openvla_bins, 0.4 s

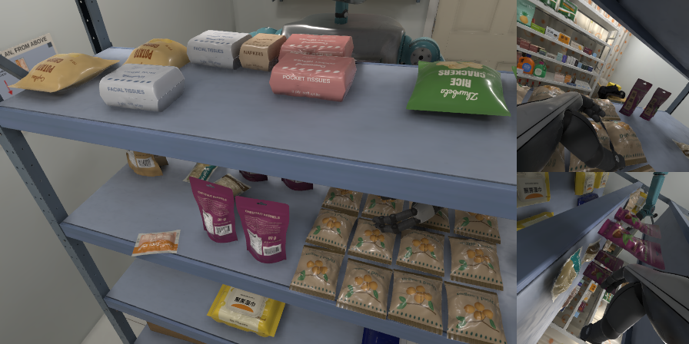R -196 -62 1096, -57 68 -45, 78 28 -56, 75, tips 16 3 124, 21 93 125, 4 95 125. L 297 88 847, -79 12 60, 43 -59 68, 73, tips 15 -3 125, 22 -91 125, 4 -91 125. Base. Camera 1814, -8 -79 -61

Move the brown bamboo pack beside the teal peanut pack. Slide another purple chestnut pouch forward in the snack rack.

91 154 110 150 193 125 112 128 139 128 128 116 128 128 115 128 56 151 112 138 118 135 203 128 128 128 128 128 128 128 128 128 128 128 128
